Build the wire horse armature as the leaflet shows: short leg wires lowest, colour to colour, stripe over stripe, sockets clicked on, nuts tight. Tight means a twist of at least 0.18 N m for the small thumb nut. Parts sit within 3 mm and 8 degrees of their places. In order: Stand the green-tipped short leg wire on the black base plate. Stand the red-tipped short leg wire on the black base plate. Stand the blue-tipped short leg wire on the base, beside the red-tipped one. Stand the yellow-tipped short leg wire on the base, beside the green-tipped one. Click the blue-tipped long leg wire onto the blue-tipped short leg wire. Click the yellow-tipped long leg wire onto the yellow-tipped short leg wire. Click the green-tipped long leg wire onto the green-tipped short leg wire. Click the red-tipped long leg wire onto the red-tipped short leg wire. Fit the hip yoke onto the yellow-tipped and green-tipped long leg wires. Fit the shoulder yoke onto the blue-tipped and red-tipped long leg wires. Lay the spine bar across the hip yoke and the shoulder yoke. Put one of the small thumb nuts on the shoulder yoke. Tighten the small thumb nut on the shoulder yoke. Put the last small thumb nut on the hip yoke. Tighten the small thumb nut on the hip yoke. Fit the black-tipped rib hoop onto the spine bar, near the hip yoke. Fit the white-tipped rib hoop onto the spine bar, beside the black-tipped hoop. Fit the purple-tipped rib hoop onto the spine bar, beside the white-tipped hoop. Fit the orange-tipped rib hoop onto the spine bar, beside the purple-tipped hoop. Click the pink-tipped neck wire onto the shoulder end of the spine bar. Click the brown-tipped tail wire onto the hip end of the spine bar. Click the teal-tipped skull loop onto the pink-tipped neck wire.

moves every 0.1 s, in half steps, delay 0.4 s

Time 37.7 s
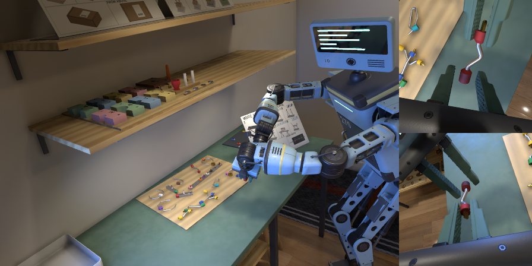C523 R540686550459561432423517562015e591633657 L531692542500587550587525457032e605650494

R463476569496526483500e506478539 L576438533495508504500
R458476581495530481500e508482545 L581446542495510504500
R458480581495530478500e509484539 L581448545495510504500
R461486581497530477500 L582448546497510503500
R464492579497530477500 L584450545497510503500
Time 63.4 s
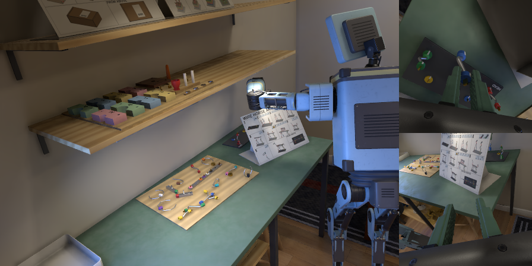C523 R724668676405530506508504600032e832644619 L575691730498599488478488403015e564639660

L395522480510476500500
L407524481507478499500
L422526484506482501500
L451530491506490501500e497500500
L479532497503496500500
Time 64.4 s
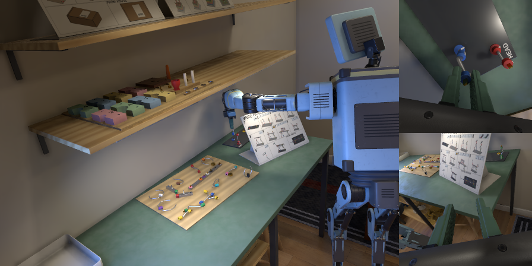C523 R724668676405530506508504600032e832644619 L530704720501600501513500401015e557640648

hold
Le500490500
hold
L500498500e500486500
Le500486503
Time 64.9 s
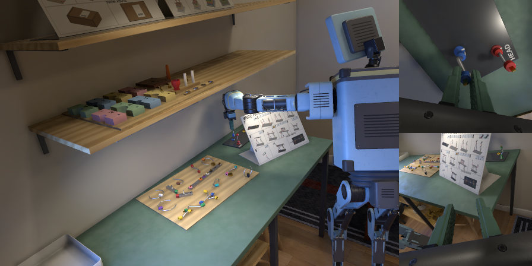C523 R724668676405530506508504600032e832644619 L531706720501600501513500401015e557641648

hold
Le501488504
hold
Le501484504
hold
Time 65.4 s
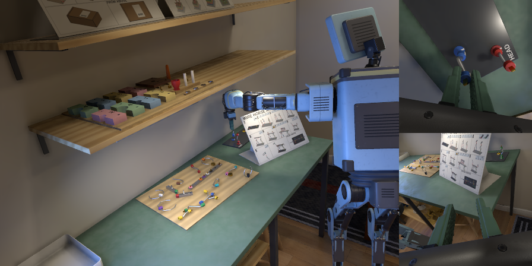C523 R724668676405530506508504600032e832644619 L531706720501600501513500401015e557638649

Le501486504
hold
L500500500e502482506
Le504480507
hold
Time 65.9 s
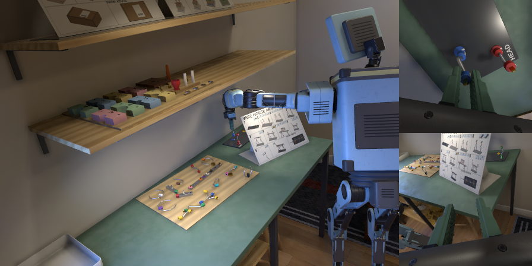C523 R724668676405530506508504600032e832644619 L531706720501600501513501401015e557635650

Le504484505
hold
L500498500
hold
hold
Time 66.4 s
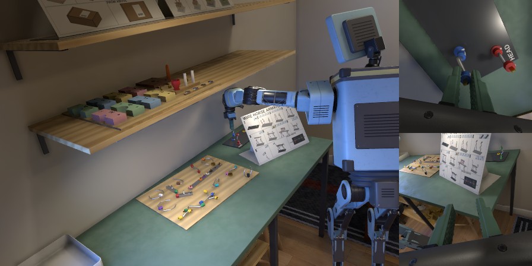C523 R724668676405530506508504600032e832644619 L531705720501600501513501401015e558631651

hold
L498502501498498501500
L497506505495498504500
L496508508494498505500
L496508508495498504500
L497508505497498503500
L498510501
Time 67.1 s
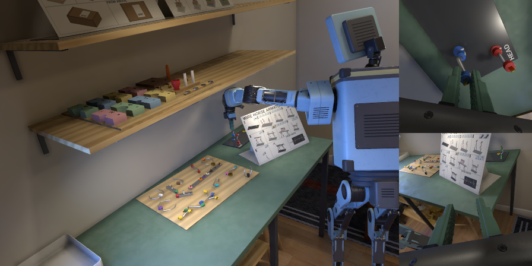C523 R724668676405530506508504600032e832644619 L530706720500600500514500401015e558629652

L501510502
L500510500
L500512500
L499514498
L500514500
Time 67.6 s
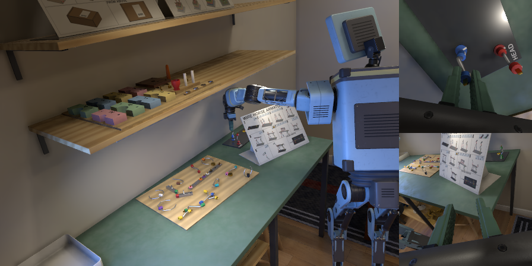C523 R724668676405530506508504600032e832644619 L530708722497600497515497401015e561630657

L500512500
L500512500
L499516498
L498502501500500500500
hold
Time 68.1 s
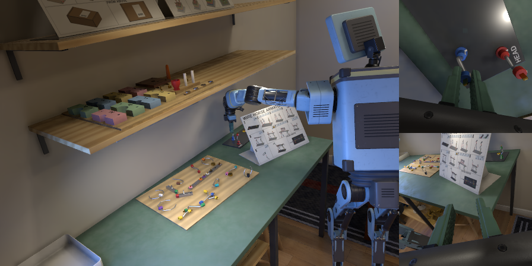C523 R724668676405530506508504600032e832644619 L530711722497600497515497401015e562632657

hold
hold
hold
L498500501500500500517
hold
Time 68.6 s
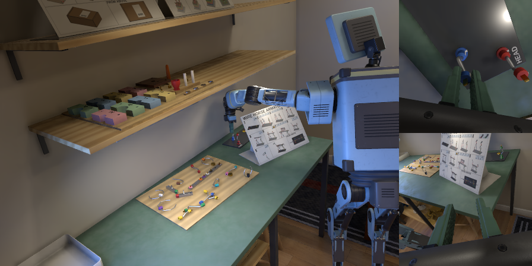C523 R724668676405530506508504600032e832644619 L530711722497600497515498401015e562632657

hold
hold
hold
L500482500
L501458502
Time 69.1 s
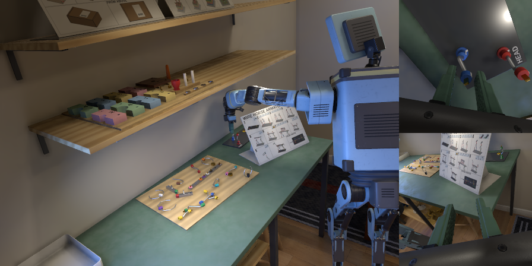C523 R724668676405530506508504600032e832644619 L529711722497600497515498401032e562632657

L503430503e488484482
L503410503e487488477
L500410500e489488480
L499422498
L500442500
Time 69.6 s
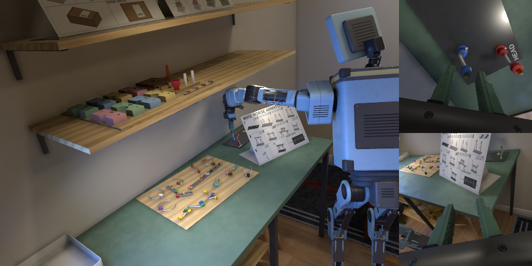C523 R724668676405530506508504600032e832644619 L530705722497600497515498401032e561630656

L500460500
L498476501
hold
hold
hold
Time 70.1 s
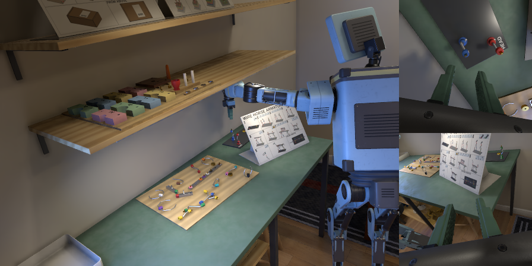C523 R724668676405530506508504600032e832644619 L530686722498600497516498401032e559627652

B500500502
B498501510
B495503523
L499500498 B493505538
B490507550
B488509561
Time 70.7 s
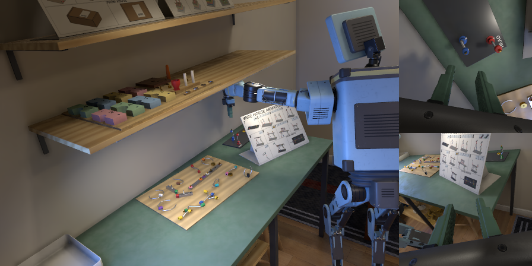C523 R724668676405530506507504600032e832644619 L530683722498600497516497401032e559626652

B487509568
B486509573
B485510574
B485510572
B487509567
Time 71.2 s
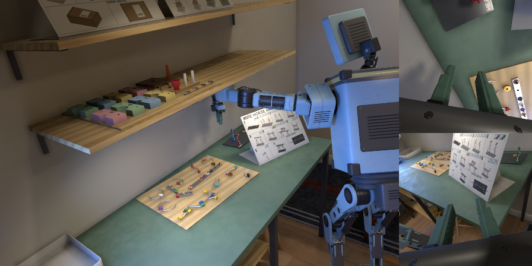C523 R710668677405530494495504600032e822644636 L511683698498600497528497404032e547626628

B489507560
B491506550
B493505537
L501500502 B495503523
B498501510
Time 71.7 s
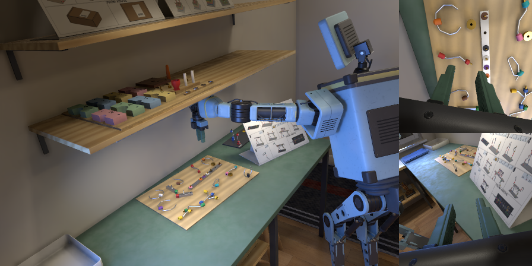C523 R679668671410530469468504595032e798644662 L482683639499600496553497415032e535626581

B500502509
B500505520
B499509536
L496504495500500500500 B498512550
B498515561
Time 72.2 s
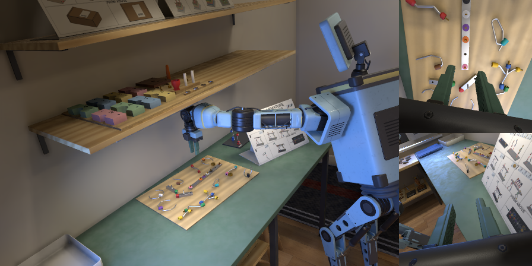C523 R663668665415530456455504589032e785644672 L473684604500600497564498424032e534626559

B497517568
L500500500 B497518572
B497518574
B497517572
B498516567
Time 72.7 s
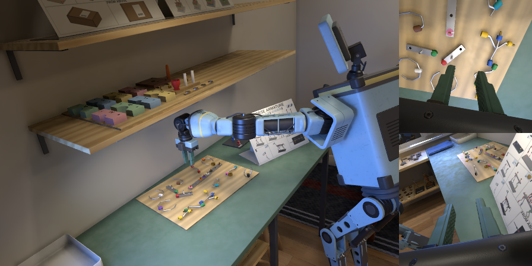C523 R646668659423530444443504582032e765644683 L466683572500600496575497434032e533626536

B498514560
B498511550
B499509537
B500506523
hold
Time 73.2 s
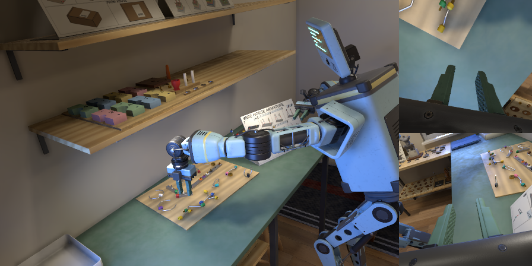C523 R616668641440530426423504564032e725644696 L466684509501600496590498456032e540626492

hold
hold
hold
hold
hold
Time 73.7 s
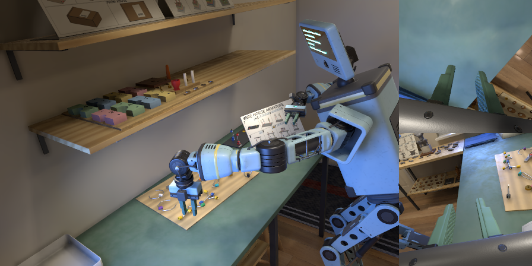C523 R604668630450530419416504554032e705644699 L471684481501600497594498467032e547626474

hold
R498498501499500498504 L500502503498500501504
R483494501495502494500 L497510521495506504500
R466486502491506486500 L492522543491510508500
R446478503486508480500 L485536570487516513500
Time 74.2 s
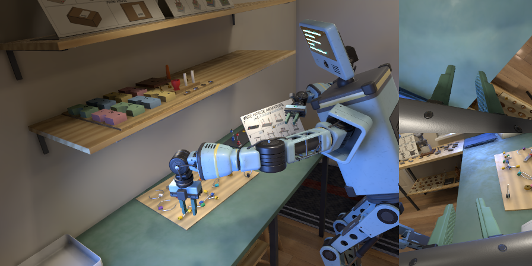C523 R604668631449530419416504554032e706644699 L471684482501600496594497467032e547626474

R433474506481510474500 L482544585484520516500
R427472506481512471500 L481546591483522517500
R427470506481512471500 L481546593481522518500
R429468504480512472500 L481546593481522518500e473498558
R430470506480512472500 L481546593481522518500e472500567
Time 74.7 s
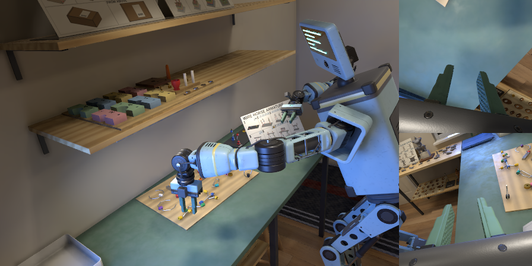C523 R597665631449529419419515556036e699643699 L469688491495599490592501460036e546626476

R428470507481514471500 L479544595481524518500
R427472506481514471500 L481546591483522517500
R427470506481512471500e436468482 L481540578486520514500e482528564
R429470504480512472500e437468480 L483538558489516512500e488534551
R429468504480512472500 L486534527494508508500e494526534
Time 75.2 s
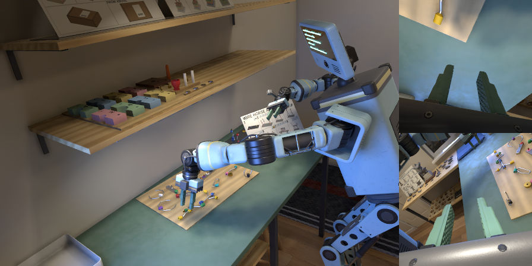C523 R580658632449529419431543559036e681638698 L464699513478595477582505443036e539627489

R429470504481512471500 L488528505
R427470506481512471500 L492516496
R430472506480512472500
R440476506484512477500
R451480504488510482500
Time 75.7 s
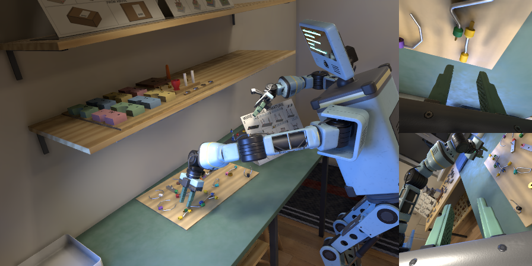C523 R558649634448528420456572554036e663630693 L459711533461587469570506429036e535634505

R463484502490506485500
R476490502494504489500
R486496501
R496498501499502498500
hold
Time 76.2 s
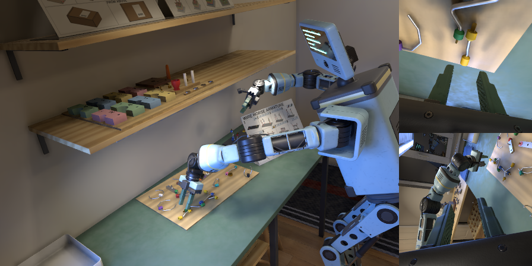C523 R541643635447529420480587545036e648625685 L457713533461587469570507429036e535635506

hold
L492518494495502497500
L484538490492504494500
L480550488492506494500
L477548485
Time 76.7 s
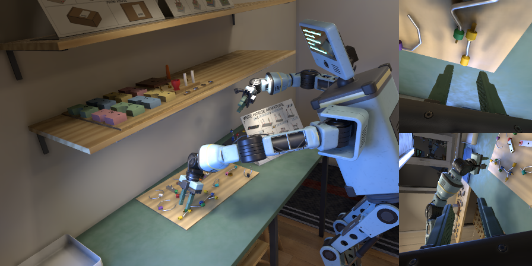C523 R538641635446529421486590542036e645624682 L458713533461587469570507429036e535635506

L483540486499502498500
L490528488
L495512494
L499504498
hold
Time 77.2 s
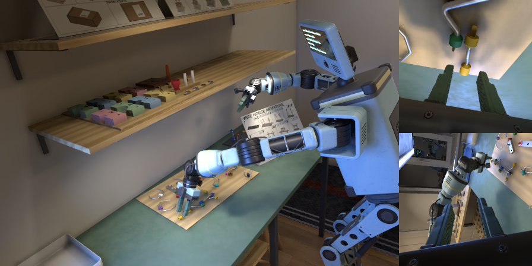C523 R538641635446529421486589542036e645624682 L453722530463586466568500427036e535643514

hold
hold
hold
L500500500500500500464
hold
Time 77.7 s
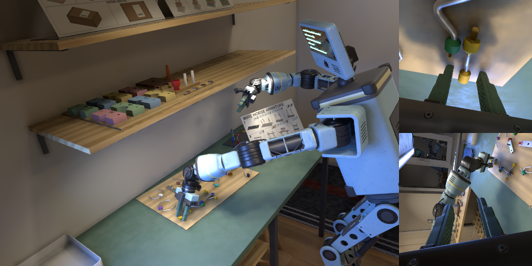C523 R538641635446529421485589542036e645624682 L452726528463587466568500427036e535646516

hold
hold
hold
hold
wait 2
L498476501
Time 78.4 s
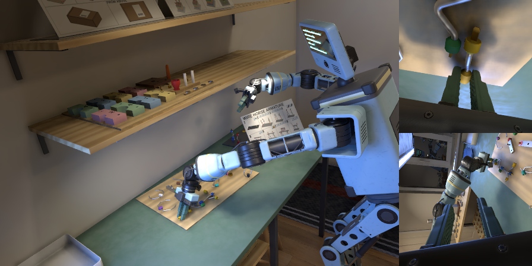C523 R538641635446529421485589542036e645624682 L452725528463587466568500427015e535646516

L502450506
L520432525510498502500e496442454
L539430548520498502500e500436443
L552436566525498502500e505448444
L558444577528498503500e509462448
L560448580531498503500e508468457
L560448580531498503500e509472464
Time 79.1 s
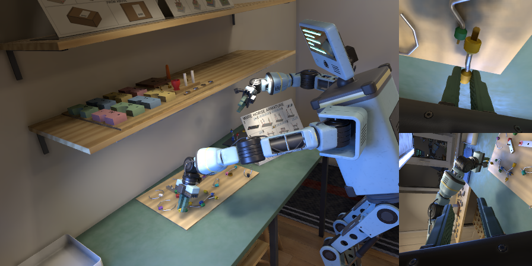C523 R538641635446529421485589542036e645624682 L455715532462587470568504427015e535639511

L560448580531498503500e509478470
L560450580531498503500e508482475
L560446580531500503500
L560446580531500503500
R496506495496502493500 L559450578531498503500
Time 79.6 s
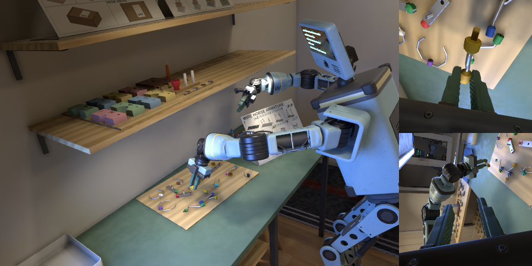C523 R538641635446529421485589542036e645624682 L470700553459591493569526432015e537628498

R491506489491506486500 L559446578531498503500
R487508485488510479500 L559446578531498503500e499486506
R488510482486514473500 L559446578529498504500
R485512479484514471500 L562446578529500504500
R485510479484514471500 L560444580531500506500
